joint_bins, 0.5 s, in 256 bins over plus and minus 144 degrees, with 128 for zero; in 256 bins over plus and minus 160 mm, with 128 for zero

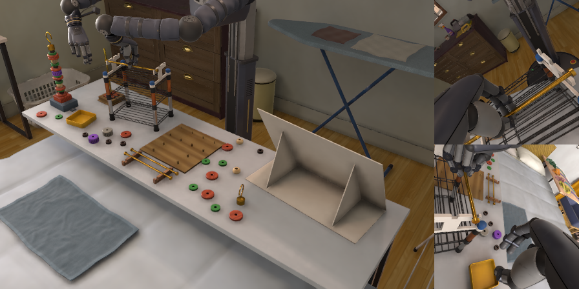R joints 81 19 -85 52 112 -64 -55, 660 -61 275, 0 0 -100, 17 98 0, 27, tips 15 26 124, 24 68 125, 6 68 125, -10 40 66, -21 39 60. L joints 76 20 -76 64 110 -103 -103, 523 90 273, 0 1 -100, 86 51 0, 5, tips 15 -36 125, 24 -56 126, 6 -56 125, -10 -41 65, -21 -40 58. Torso joints 816. Base. Camera 1143 1618 982, -47 -68 -57, -83 56 0

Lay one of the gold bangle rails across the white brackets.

128 128 128 128 128 128 128 73 128 128 128 128 128 128 128 128 128 128 128 128 128 128 128 128 128 128 128 128 128 128 33 128 134 129 128 123 128 128 123 128 128 128 128 128 128 128 128 128 128 128
